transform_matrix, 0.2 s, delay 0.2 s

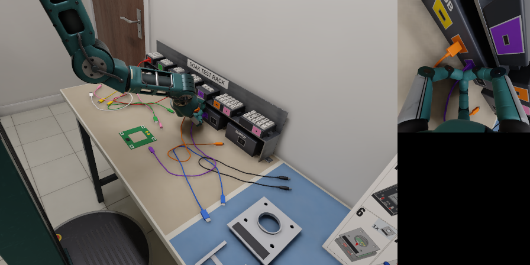R 527 -28 32, 70 -2 -71, 35 -86 36, 1, tips 0 -9 136, 5 3 135, -9 5 136. Base. Camera -30 -603 554, 56 57 -60, 76 -64 9
matrix: 0.619 0.349 0.703 0.527 0.504 -0.863 -0.016 -0.028 0.602 0.365 -0.711 0.032; gripper: 0.001; thumb: 0.000 -0.009 0.136; index: 0.005 0.003 0.135; middle: -0.009 0.005 0.136
base: 0.000 0.000 0.000

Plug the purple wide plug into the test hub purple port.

matrix: 0.616 0.343 0.709 0.524 0.505 -0.863 -0.020 -0.028 0.605 0.371 -0.704 0.032; gripper: 0.000; thumb: 0.000 -0.001 0.131; index: -0.003 -0.002 0.129; middle: 0.001 -0.001 0.128
